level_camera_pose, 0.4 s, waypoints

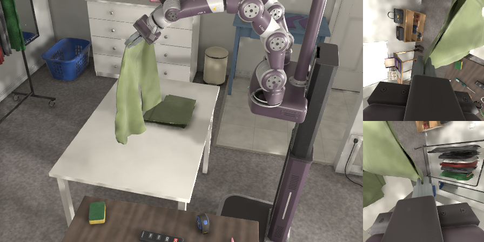R -106 592 1635, -75 64 17, -62 -77 14, 3. L -180 593 1314, -73 66 15, 65 75 -13, 7. Base. Camera 1264, 2 59 81, 100 -3 0
R474648659425564517438423514003 L455648579427566515565575487007 B500500500

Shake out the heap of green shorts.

R473650662424564515438423513000 L459650580426567513566575489004
